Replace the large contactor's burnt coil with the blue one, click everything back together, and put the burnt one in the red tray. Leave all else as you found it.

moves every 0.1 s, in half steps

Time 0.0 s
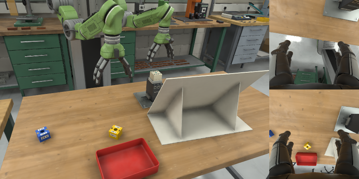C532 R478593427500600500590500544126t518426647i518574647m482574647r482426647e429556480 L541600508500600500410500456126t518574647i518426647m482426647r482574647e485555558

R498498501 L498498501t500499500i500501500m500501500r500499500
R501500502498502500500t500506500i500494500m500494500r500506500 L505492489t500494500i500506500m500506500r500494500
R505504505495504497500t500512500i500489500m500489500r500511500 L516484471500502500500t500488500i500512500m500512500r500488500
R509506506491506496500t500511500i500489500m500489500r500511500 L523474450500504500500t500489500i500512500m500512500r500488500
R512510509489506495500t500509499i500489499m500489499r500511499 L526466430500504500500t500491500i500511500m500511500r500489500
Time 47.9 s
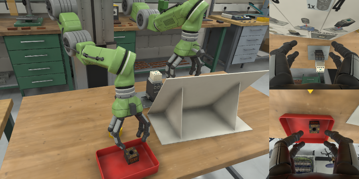C532 R498613358513595473589500545058t519463647i518537647m482537647r482463646e442560435 L550586420500600501405500469095t519555646i518445647m482445647r482555647e516543486

R484428531
R481438536
R484456531
R488470524
R495484513
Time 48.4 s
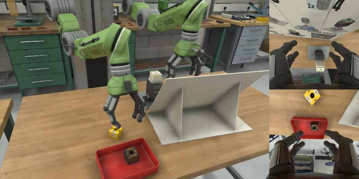C532 R495600366513595473589500545058t519463647i518537647m482537647r482463646e439561440 L550586420500600500405500469095t519555646i518445647m482445647r482555647e517543486

hold
hold
R498500501
hold
hold
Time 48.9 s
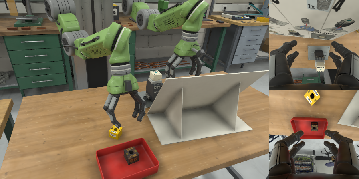C532 R495600366513596474590500545058t519463647i518537647m482537647r482463646e439561440 L550586420500600500405500469095t519555646i518445647m482445647r482555647e517543486

hold
hold
hold
hold
hold
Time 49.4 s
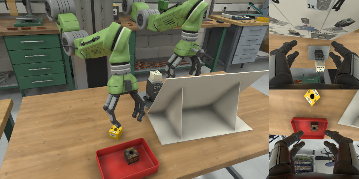C532 R495600366513596474590500545058t519463647i518537647m482537647r482463646e439561440 L550586420500600500405500469095t519555646i518445647m482445647r482555647e517543486

done
